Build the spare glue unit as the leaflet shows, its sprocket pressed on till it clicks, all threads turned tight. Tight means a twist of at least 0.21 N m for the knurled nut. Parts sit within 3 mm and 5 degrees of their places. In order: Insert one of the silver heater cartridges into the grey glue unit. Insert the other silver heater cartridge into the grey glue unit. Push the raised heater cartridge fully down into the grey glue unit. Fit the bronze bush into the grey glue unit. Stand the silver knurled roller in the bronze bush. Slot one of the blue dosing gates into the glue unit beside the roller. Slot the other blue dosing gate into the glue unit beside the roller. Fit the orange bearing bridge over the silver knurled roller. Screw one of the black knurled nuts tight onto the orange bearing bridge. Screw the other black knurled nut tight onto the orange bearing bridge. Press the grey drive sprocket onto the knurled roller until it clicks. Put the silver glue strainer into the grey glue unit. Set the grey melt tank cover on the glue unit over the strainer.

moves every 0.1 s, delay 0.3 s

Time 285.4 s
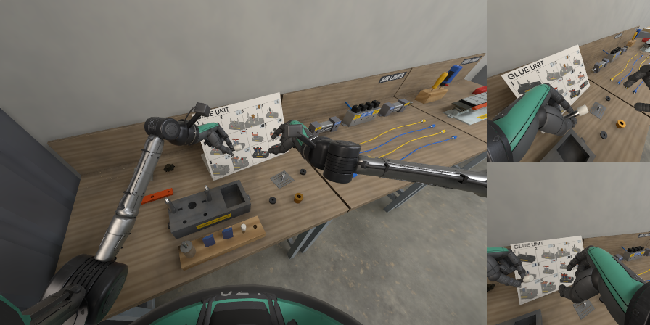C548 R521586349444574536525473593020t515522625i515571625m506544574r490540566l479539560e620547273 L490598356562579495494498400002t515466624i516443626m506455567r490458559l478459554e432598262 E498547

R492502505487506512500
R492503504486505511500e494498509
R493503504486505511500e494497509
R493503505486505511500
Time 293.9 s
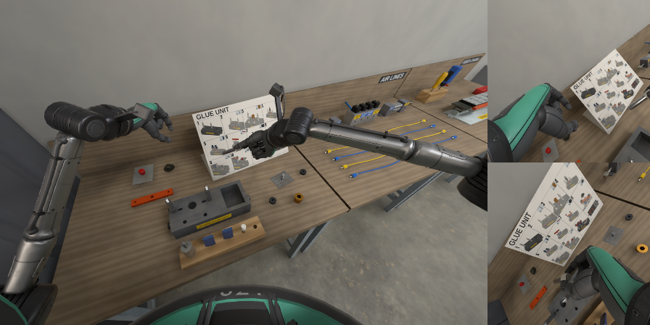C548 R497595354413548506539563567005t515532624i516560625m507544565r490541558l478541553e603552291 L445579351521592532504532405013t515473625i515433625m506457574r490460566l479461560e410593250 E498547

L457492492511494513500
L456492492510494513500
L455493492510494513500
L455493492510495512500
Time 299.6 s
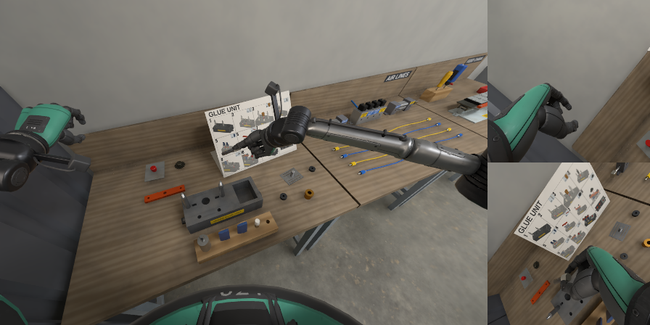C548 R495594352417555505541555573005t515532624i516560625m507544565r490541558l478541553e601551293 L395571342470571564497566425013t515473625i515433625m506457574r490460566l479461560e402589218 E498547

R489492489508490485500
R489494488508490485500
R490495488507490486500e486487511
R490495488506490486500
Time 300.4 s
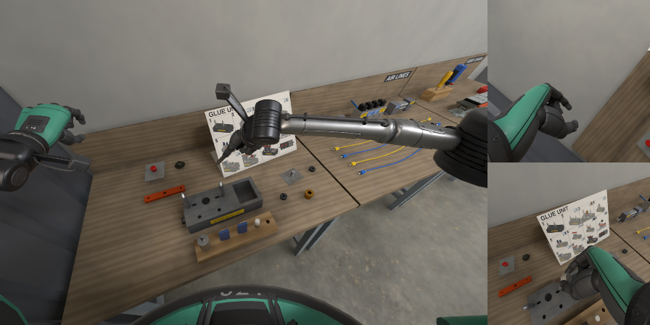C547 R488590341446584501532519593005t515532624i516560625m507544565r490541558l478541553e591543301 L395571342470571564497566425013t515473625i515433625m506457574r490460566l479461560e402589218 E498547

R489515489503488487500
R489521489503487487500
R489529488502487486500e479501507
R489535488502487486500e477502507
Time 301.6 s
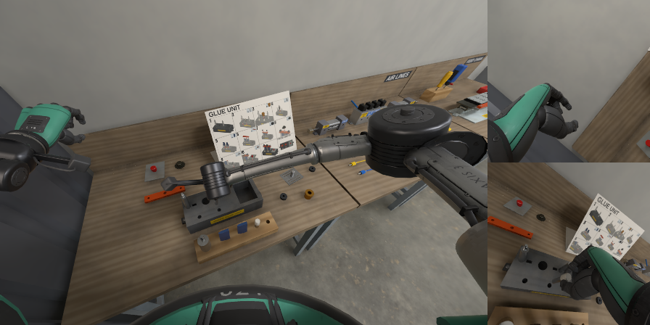C547 R478623327497600497485502599005t516533624i516560625m507544564r490542557l478542552e566547308 L395571342470571564497566425013t515473625i515433625m506457574r490460566l479461560e402590218 E498547

R500508500500500500500t500506498i500494498m500500501
Rr500500501l501500501
Rm500499502
Rr500499502
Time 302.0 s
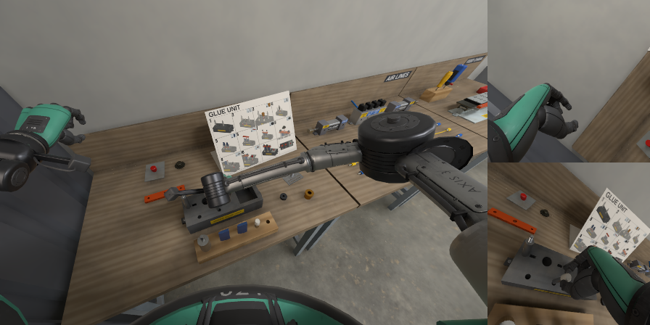C547 R478630327499600497484503599006t516532624i516560625m507545562r490543556l478541551e564550307 L395571342470571564497566425013t515473625i515433625m506457574r490460566l479461560e402589218 E498547

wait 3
R501500500500500499500
hold
R500501499501500498500
R500501499501500498500
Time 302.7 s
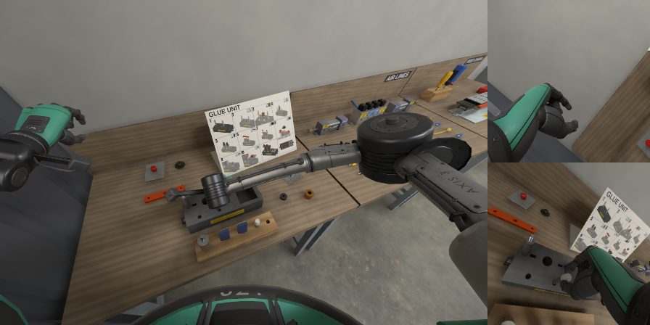C547 R478630327499600497484503599005t516532624i515561625m507544564r490542558l478541552e563551307 L395571342470571564497566425013t515473625i515433625m506457574r490460566l479461560e402589218 E498547

R500502499501500498500
R501502500
R501502500
R500503500
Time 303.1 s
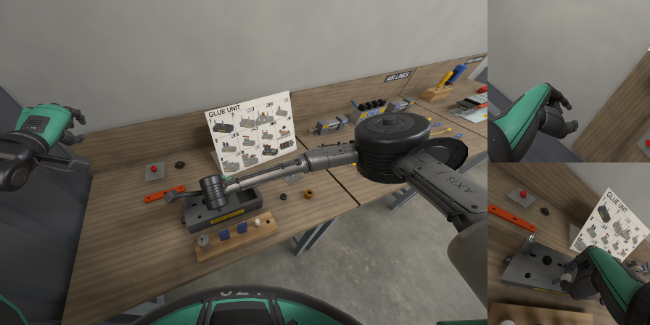C547 R478630327501600498484502599005t516532624i515561625m507544564r490542558l478541552e562551307 L395571342470571564497566425013t515473625i515433625m506457574r490460566l479461560e402589218 E498547

R500503500
R500503499
R500504499
R500505500
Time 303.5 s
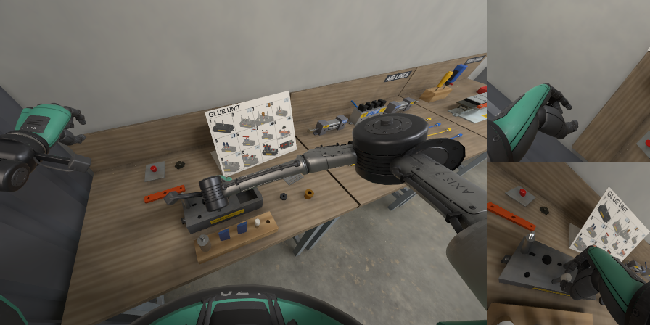C547 R478632327502600499484502599005t516532624i515561625m507544564r490542558l478541552e562552307 L395571342470571564497566425013t515473625i515433625m506457574r490460566l479461560e402589218 E498547

R500506500i501493498
R501507500t500508498i501492497r500500499
R501508499t500509498i501490497m500501499r500501499l500500499
R501507499t501510497i502490497r500501498
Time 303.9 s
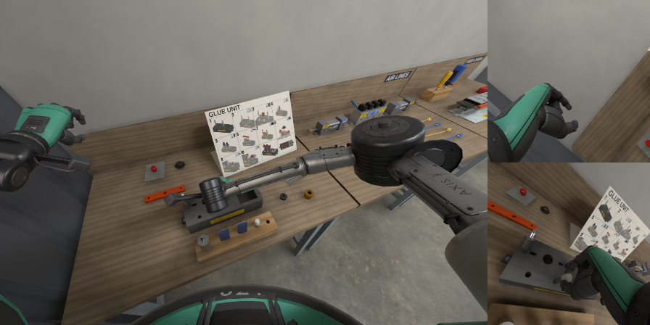C547 R478633327502600499484501599005t516533624i516560625m507544564r490542558l478541552e561552307 L395571342470571564497566425013t515473625i515433625m506457574r490460566l479461560e402589218 E498547

R500499500
R500495501t500502499i501498499m500500499
Ri500499500
hold
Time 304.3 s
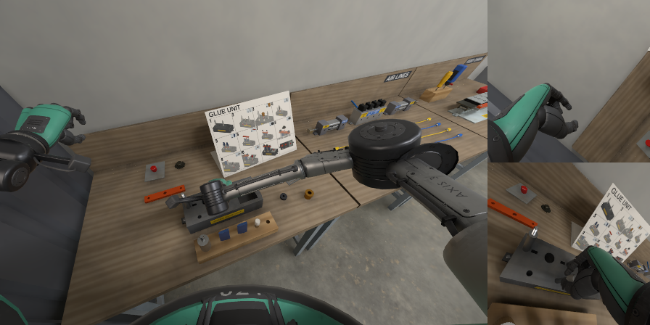C547 R478636327502600499484502599000t516538623i517554623m507545564r490543557l478541552e561554306 L395571342470571564497566425013t515473625i515433625m506457574r490460566l479461560e402589218 E498547

hold
Rt500502500
Rt500503500i500498500
Rt500504499i500497499
Rt499498502i499502502m499499512r500497510l501498508
Rt499499502i500501502
hold
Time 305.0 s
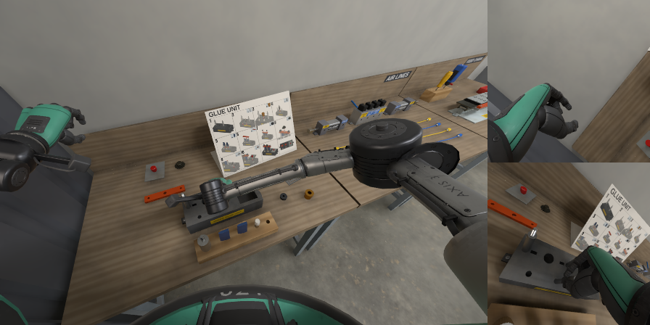C547 R478635327502600499484502599000t516540622i517552624m507545563r490543556l478541551e561553307 L395571342470571564497566425013t515473625i515433625m506457574r490460566l479461560e402589218 E498547

Rt499503500i500497500
Rt499495500i499506500
Rt499487500i498513500
R501500500t500479499i499518500
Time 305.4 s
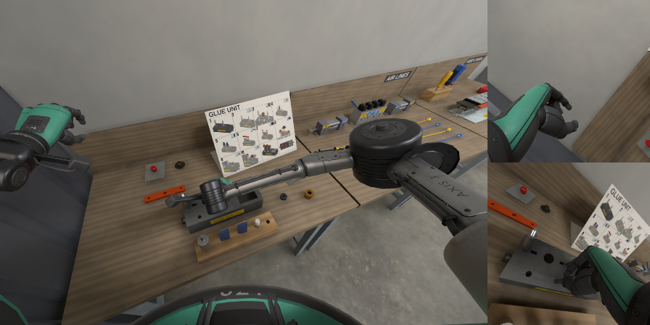C547 R478634327502600499484502599000t516538624i517554626m506544574r490540566l479539559e561553307 L395571342470571564497566425013t515473625i515433625m506457574r490460566l479461560e402589218 E498547

Rt500486500i499514500
Rt500493500
Rt500500501
Rt500501500
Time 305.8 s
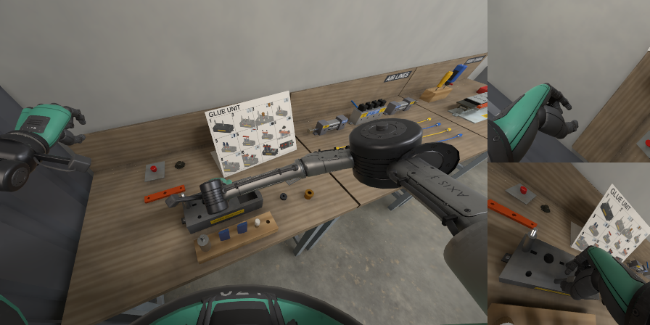C547 R478635327502600499484502599011t515528624i515563625m506544575r490540566l479539559e561553307 L395571342470571564497566425013t515473625i515433625m506457574r490460566l479461560e402589218 E498547

hold
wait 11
R501500500500500501500
R502500500499500502500
R502499500499500503500
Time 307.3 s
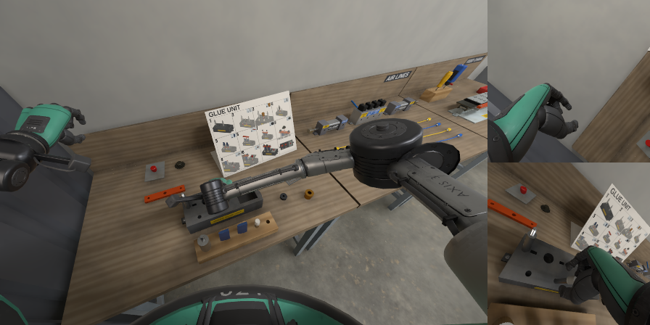C547 R478635327502600499484502599021t515522624i515571626m506544575r490540566l479539559e561553307 L395571342470571564497566425013t515473625i515433625m506457574r490460566l479461560e402589218 E498547

R502499500
R502500500500500502500
R501500500500500503500
R501500500
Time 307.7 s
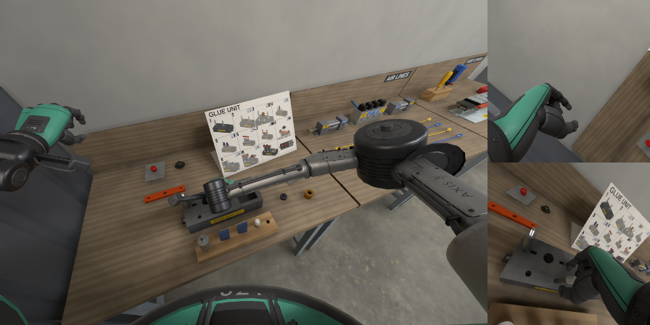C547 R479634327499600498484502599021t515522624i515571626m506544575r490540566l479539559e563554306 L395571342470571564497566425013t515473625i515433625m506457574r490460566l479461560e402589218 E498547

R502499500499500502500
R502499500499500502500
R502500500500500502500
R501500500500500503500
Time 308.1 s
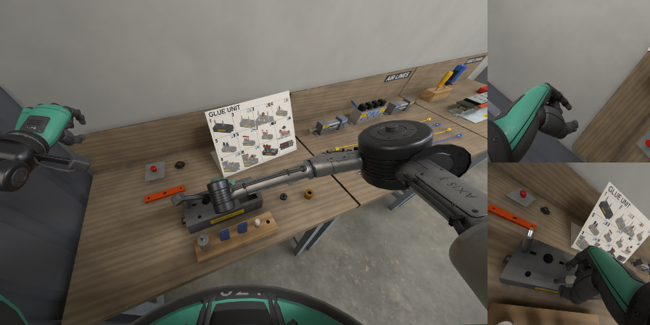C547 R479634327496600498484502599021t515522624i515571626m506544575r490540566l479539559e565554306 L395571342470571564497566425013t515473625i515433625m506457574r490460566l479461560e402589218 E498547

R502500500499500503500
R502499500499500502500
R501499500500500502500
R501500501500500502500
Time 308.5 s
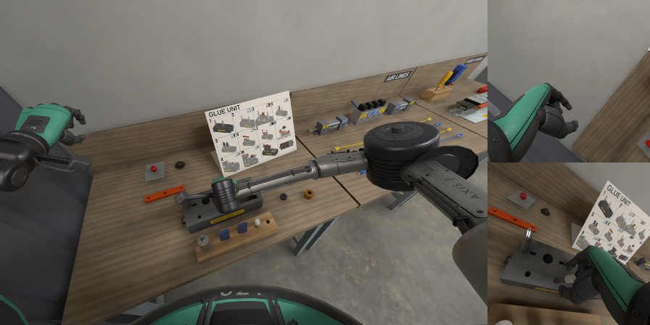C547 R480634327492600497483502599021t515522624i515571626m506544575r490540566l479539559e568554306 L395571342470571564497566425013t515473625i515433625m506457574r490460566l479461560e402589218 E498547

R502500501499500502500
R502499500499500503500
R502499500
R501500500500500502500
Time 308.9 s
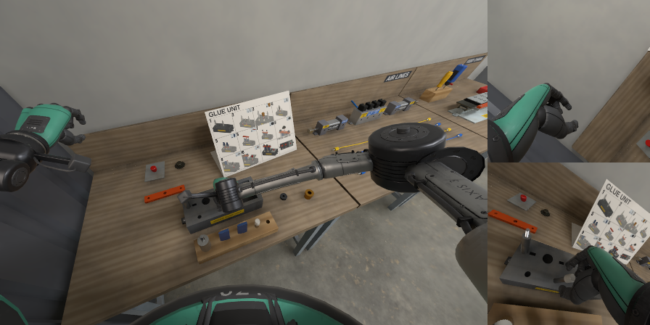C547 R480634327489599496483502599021t515522624i515571626m506544575r490540566l479539559e570554305 L395571342470571564497566425013t515473625i515433625m506457574r490460566l479461560e402589218 E498547

R501500500500500502500
R502500500500500502500
R502499501499500503500
hold
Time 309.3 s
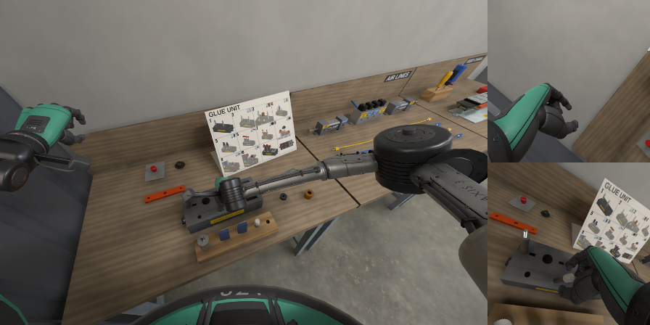C547 R481634327486599495483503599021t515522624i515571626m506544575r490540566l479539559e572555305 L395571342470571564497566425013t515473625i515433625m506457574r490460566l479461560e402589218 E498547

R501500500500500502500
R502500500500500502500
R502500500499500502500
R502499500499500503500
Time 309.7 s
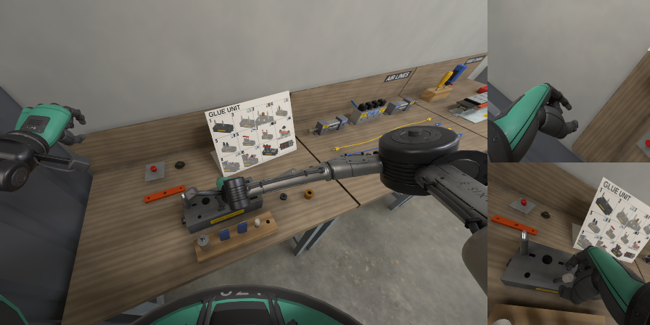C547 R481634327482598494483503599021t515522624i515571626m506544575r490540566l479539559e575555304 L395571342470571564497566425013t515473625i515433625m506457574r490460566l479461560e402589218 E498547

hold
R502500500500500502500
R501500500500500503500
R501500500e504499499
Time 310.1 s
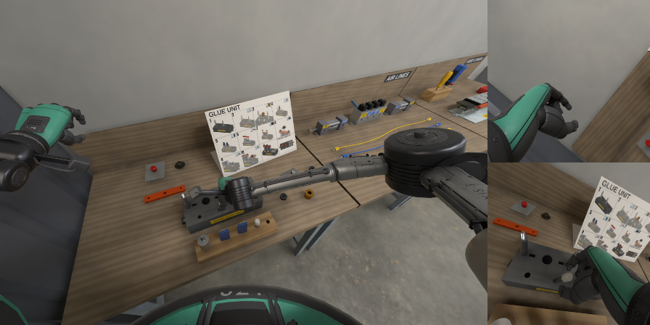C547 R482634328479597493483503599021t515522624i515571626m506544575r490540566l479539559e577555304 L395571342470571564497566425013t515473625i515433625m506457574r490460566l479461560e402589218 E498547

R502500500499500502500e503497500
R502499500499500502500
hold
hold
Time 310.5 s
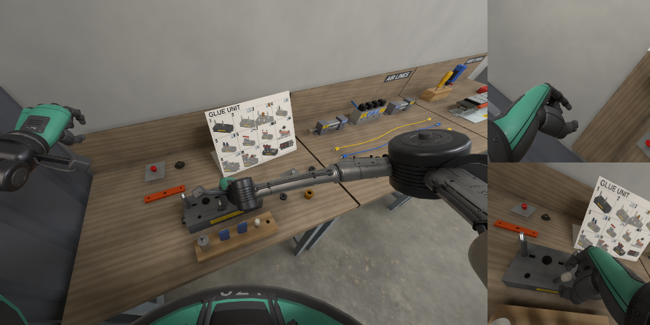C547 R482634328476597493483503599021t515522624i515571626m506544575r490540566l479539559e578556303 L395571342470571564497566425013t515473625i515433625m506457574r490460566l479461560e402589218 E498547

hold
hold
R499499500
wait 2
Rt500502500i500497500
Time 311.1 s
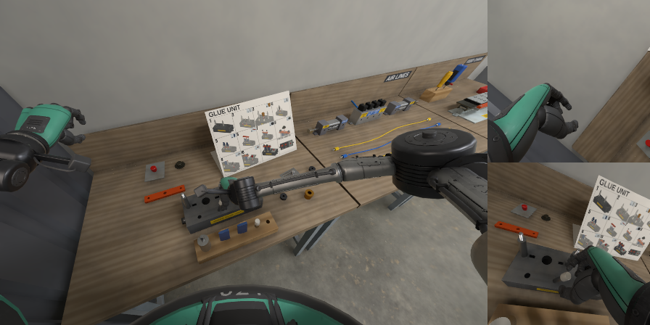C547 R483634328474596492483504598021t515522624i515571626m506544575r490540566l479539559e579555303 L395571342470571564497566425013t515473625i515433625m506457574r490460566l479461560e402589218 E498547

Rt500505500i500495500
R500500500i500495500
Rt500504500i500494500
Rt500504500i500494500
Ri500494500
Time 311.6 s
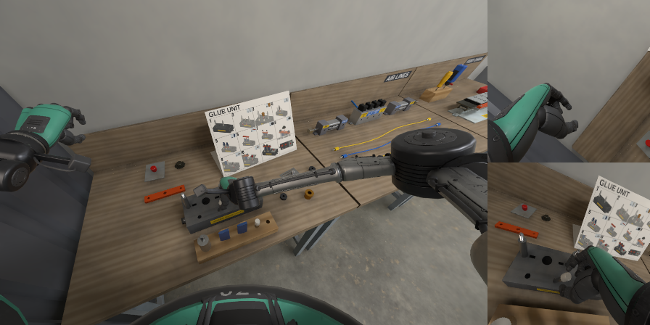C547 R482634328474596492483504598017t515524624i515568626m506544574r490540566l479539559e579555303 L395571342470571564497566425013t515473625i515433625m506457574r490460566l479461560e402589218 E498547

Rt500504500i500494500
Rt500504500
Rt500504500i500499499
Rt500501500i501495499
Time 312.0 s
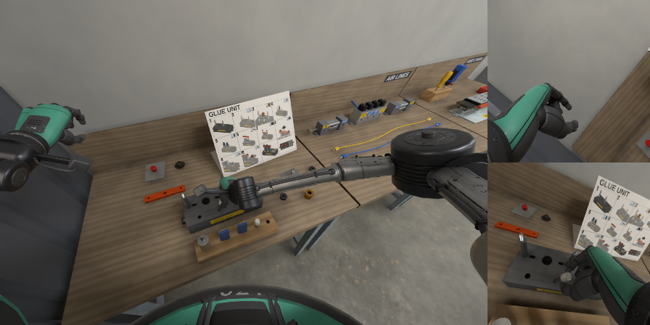C547 R482634328474596492483504598009t515529624i515562626m506544575r490540566l479539559e579555303 L395571342470571564497566425013t515473625i515433625m506457574r490460566l479461560e402589218 E498547

Rt501506498i502490497m500500498r500500499l500500499
Rt501511496i503485495m500500497r500500497l500500497
Rt501514495i502484494m500500497
Rt501515496i502485495m500500497r500500497
Ri502486495m500500497r500500497l501501498
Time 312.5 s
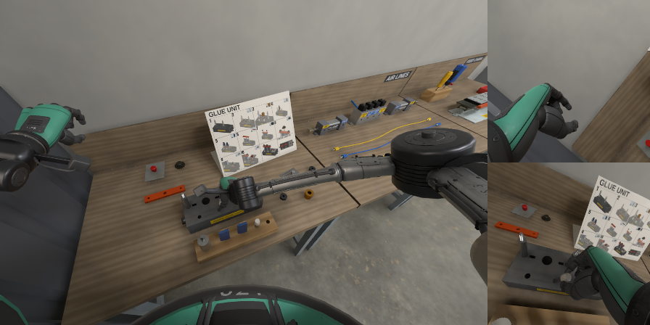C547 R482634328474596492483504598007t515530624i516560626m506544574r490540566l479539559e579555303 L395571342470571564497566425013t515473625i515433625m506457574r490460566l479461560e402589218 E498547

Rm500500497l501501498
Rm500500497r500500497l501501498
Rm500500497r500500497l500500498
hold
Rm500500497r500501497l500500498
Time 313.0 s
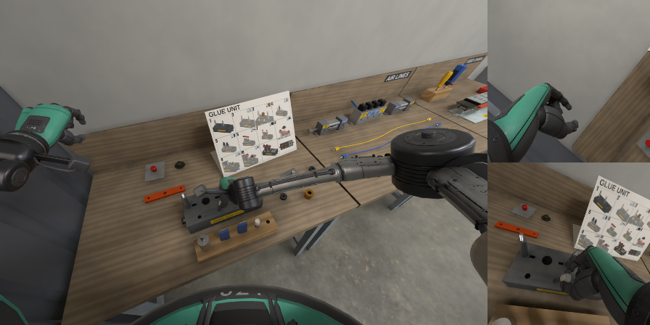C547 R482634328474596492483503598006t515531624i516558626m506544569r490540561l479540555e579555303 L395571342470571564497566425013t515473625i515433625m506457574r490460566l479461560e402589218 E498547

R499499500500500499500
R498499500501500497500
R497499500501500496500m500500497r499501499l500501499
R496499499501500495500
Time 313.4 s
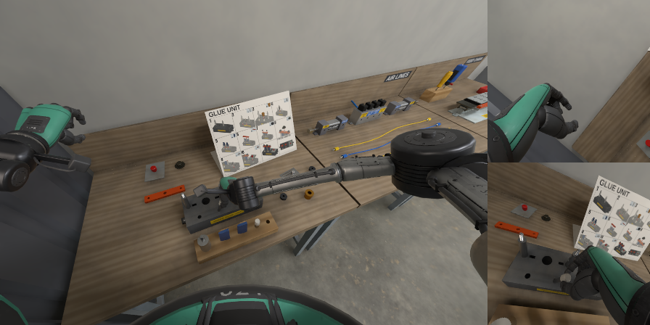C547 R482634328475597492483504599006t515531624i516558625m506545566r490541557l479540552e579555303 L395571342470571564497566425013t515473625i515433625m506457574r490460566l479461560e402589218 E498547

R495499499501500494500
R495499500501500493500t502514495r500502499
R495499500501500492500
R495499499501500492500
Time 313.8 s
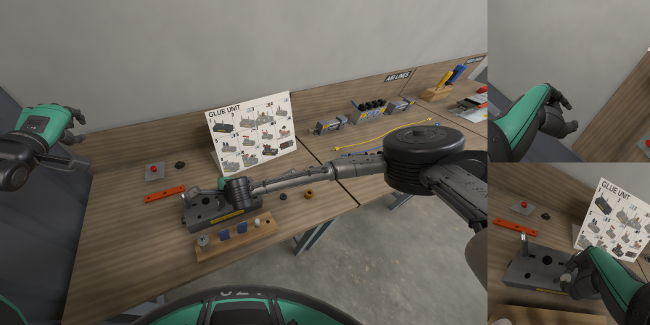C547 R481633327481598494483503599006t515531624i516558625m506545563r490541557l478541551e576555304 L395571342470571564497566425013t515473625i515433625m506457574r490460566l479461560e402589218 E498547

R496499499501500493500
R496499499501500494500
R497499499501500496500
R498499500500500497500
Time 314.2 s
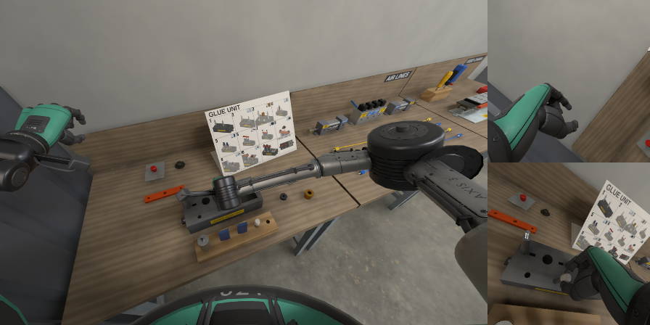C548 R480633327493600496484503599006t515531624i516558625m506545563r490543556l478541551e568554306 L395571342470571564497566425013t515473625i515433625m506457574r490460566l479461560e402589218 E498547

R499499500500500498500
hold
hold
R500500500
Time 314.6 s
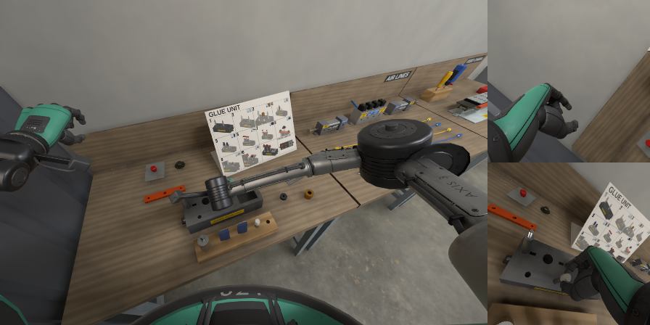C547 R479633327498600496484503599006t515531624i516558625m506545563r490543556l478541551e565553306 L395571342470571564497566425013t515473625i515433625m506457574r490460566l479461560e402589218 E498547

hold
R500501500
R500502500
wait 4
R500502499500502500500
R500501499500506500500
R501501499500509500500
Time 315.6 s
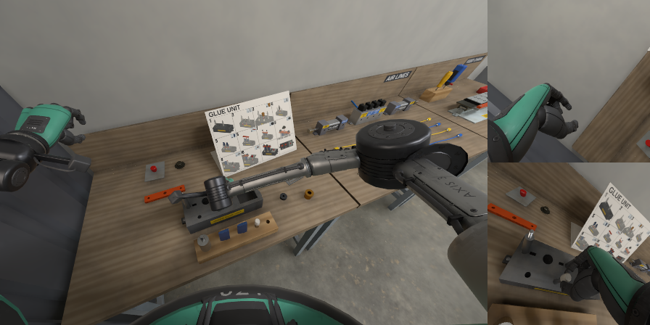C547 R479633327498600497484503599006t515531624i516558625m506545563r490543556l478541551e564554306 L395571342470571564497566425013t515473625i515433625m506457574r490460566l479461560e402589218 E498547

R501502500500510500500
R500502500500509500500
R500501499499509500500t504514496
R501501499499507500500
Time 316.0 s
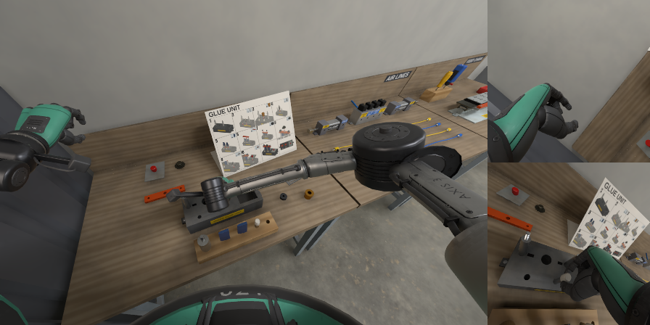C547 R479633327498600497493503600006t515531624i516558625m506545563r490543556l478541551e563555306 L395571342470571564497566425013t515473625i515433625m506457574r490460566l479461560e402589218 E498547

R501501500500504499500
hold
hold
R500501499500501500500
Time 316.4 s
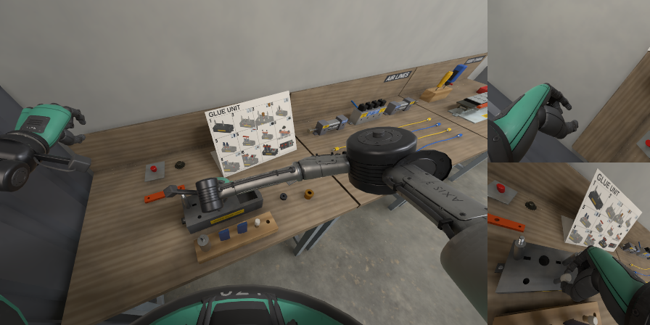C547 R479633327498600497504503600006t514531624i516558625m506545563r490543556l478541551e561557306 L395571342470571564497566425013t515473625i515433625m506457574r490460566l479461560e402589218 E498547

R500501499500504500500
R501501500500507500500
R501501500500509500500
R500501499500510500500t505515496i501487496
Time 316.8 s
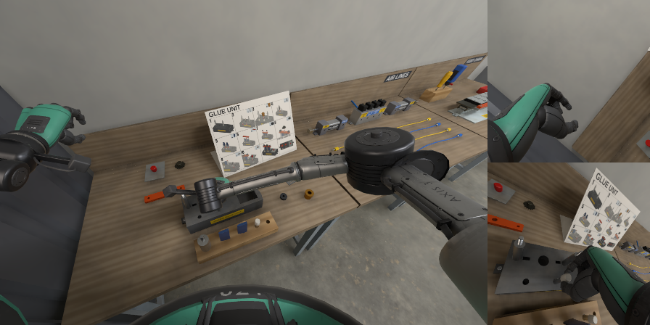C547 R479633327498600497507503600006t514531624i516558625m506545563r490543556l478541551e559557305 L395571342470571564497566425013t515473625i515433625m506457574r490460566l479461560e402589218 E498547

R500501499500510500500
R500501500500509500500
R500501500
hold
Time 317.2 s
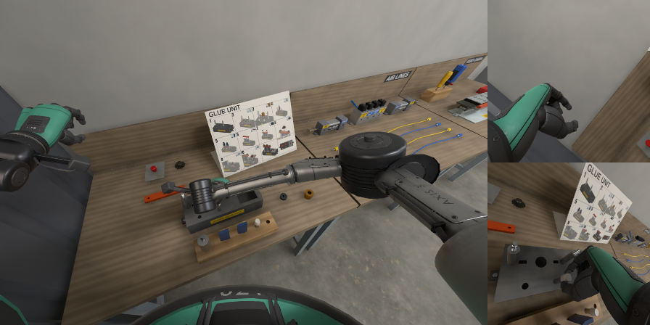C547 R479634327498600498519503598005t514531624i516558626m506545563r490543556l478541551e558559305 L395571342470571564497566425013t515473625i515433625m506457574r490460566l479461560e402589218 E498547

hold
R500501500499503500500
R500501500499506500500
R500501499500508500500
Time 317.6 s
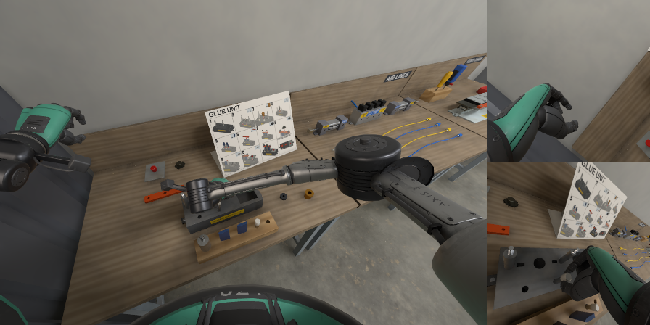C547 R479634327498600498525503597005t515531624i516558626m506544563r490543556l478541551e556560305 L395571342470571564497566425013t515473625i515433625m506457574r490460566l479461560e402589218 E498547

R500501499500509500500
R500501499500510500500
R500501499500510500500
R501501500500508500500
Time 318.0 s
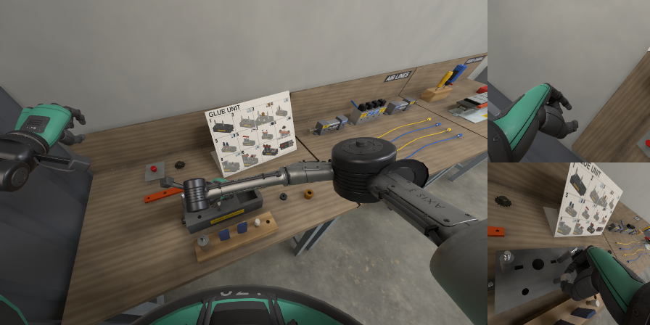C547 R479634327497600498534503594005t515531624i516558626m506544563r490543556l478541551e555561304 L395571342470571564497566425013t515473625i515433625m506457574r490460566l479461560e402589218 E498547

hold
hold
hold
R500500500500502500500
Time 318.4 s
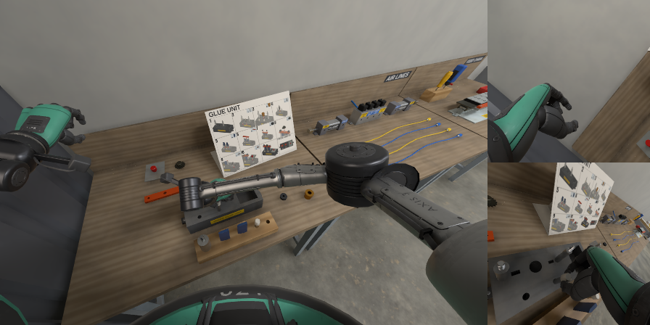C547 R479634327497600498545503589005t515531624i516558626m506544563r490543556l478541551e552563303 L395571342470571564497566425013t515473625i515433625m506457574r490460566l479461560e402589218 E498547

R500501500500506500500
R500501500500508500500
R500501499500509500500
R500501499500510500500
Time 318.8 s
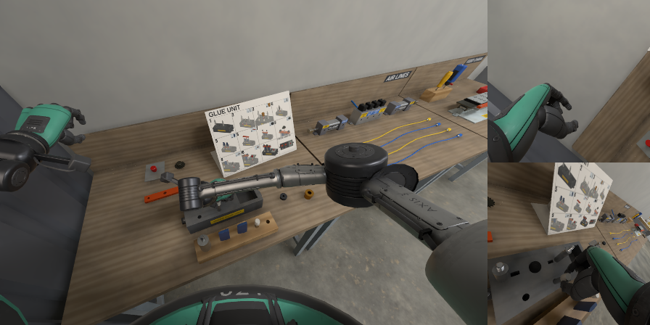C547 R479634327497600498547503588005t515531624i516558626m506544563r490543556l478541551e552563303 L395571342470571564497566425013t515473625i515433625m506457574r490460566l479461560e402589218 E498547

R500500499500510500500t506514496m500501500
R500501500500507500500
hold
hold
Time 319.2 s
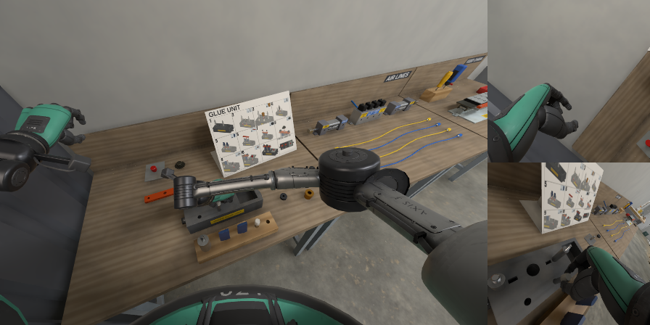C547 R479634327497600499559503581005t515531624i516558626m506544563r490543556l478541551e549565302 L395571342470571564497566425013t515473625i515433625m506457574r490460566l479461560e402589218 E498547

hold
R500500500t504518494i503482493
R499499500t504519494
R499498500t504520493i504480492
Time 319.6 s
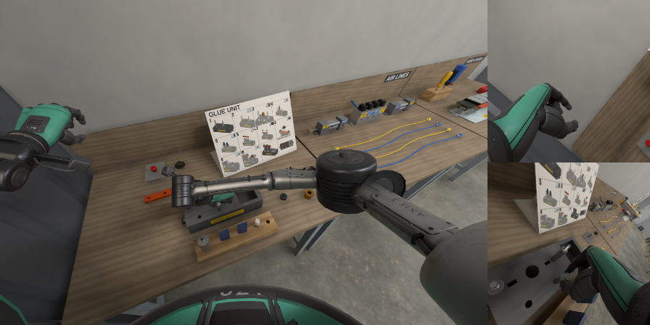C547 R479634327497600499562503578006t517531624i516558626m506545562r490543556l478541551e548566301 L395571342470571564497566425013t515473625i515433625m506457574r490460566l479461560e402589218 E498547

hold
hold
hold
Ri500479491
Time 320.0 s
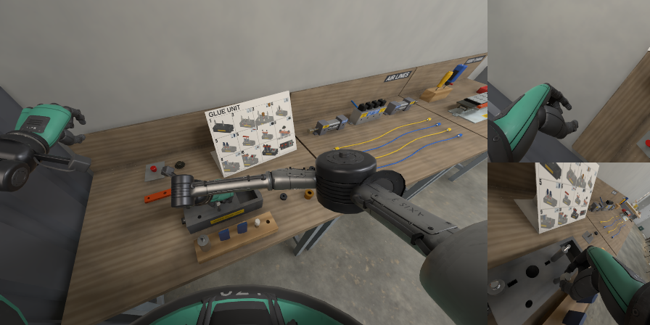C548 R479633327497600499562503578005t518532624i519558626m506545562r490543556l478541551e548566301 L395571342470571564497566425013t515473625i515433625m506457574r490460566l479461560e402589218 E498547

hold
hold
Ri497478490
Rt502515496i496483493
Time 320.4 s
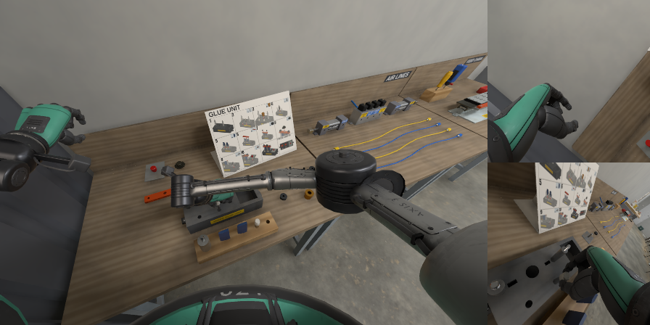C547 R479633327497600499562503578005t518532624i522558626m506545563r490543556l478541551e548566301 L395571342470571564497566425013t515473625i515433625m506457574r490460566l479461560e402589218 E498547

Rt501505499i497494498
Rt501499500i498501500
Rt503499500i502502500
Rt502498500i501502500
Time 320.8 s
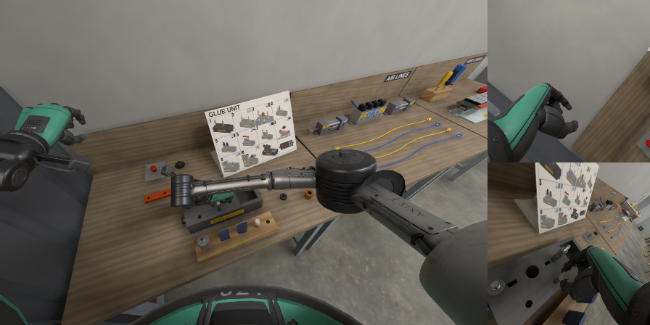C547 R479633327497600499562503578005t515531624i520558626m506545563r490543556l478541551e548566301 L395571342470571564497566425013t515473625i515433625m506457574r490460566l479461560e402589218 E498547

Rt502498500i501502500
Rt500494500i499508500m500499503r500499502l500499502
Rt499491500i497511500m500498507r500499504l501497503
Rt498493500i495509499m500498507r500497505l500498505
Rt498498500m500499507r500499506l500499503
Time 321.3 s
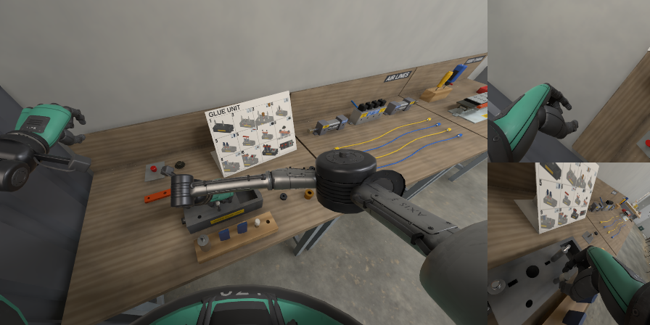C547 R479633327497600499562503578009t517529624i523561626m506545563r490543556l478541551e548566301 L395571342470571564497566425013t515473625i515433625m506457574r490460566l479461560e402589218 E498547

Ri496502499m500500505r500500504l500500502
Rt499501500i497501500r500501503l501500502
Rm500500502r500500502
Rr500500502
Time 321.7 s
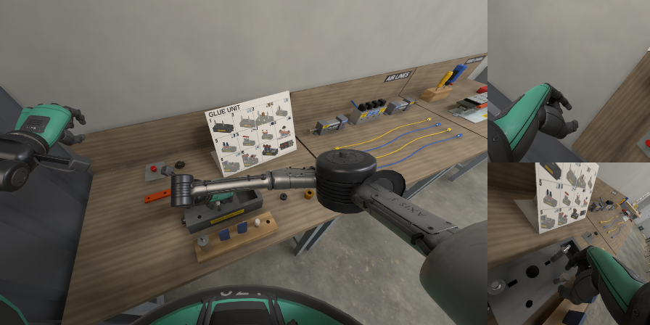C547 R479633327497600499562503578021t516521624i518571626m506543570r490540561l478539556e548566301 L395571342470571564497566425013t515473625i515433625m506457574r490460566l479461560e402589218 E498547

R500499500i499499500l500500502
R500495500r500499501
R500490500r500499501
R500487500
R500487500
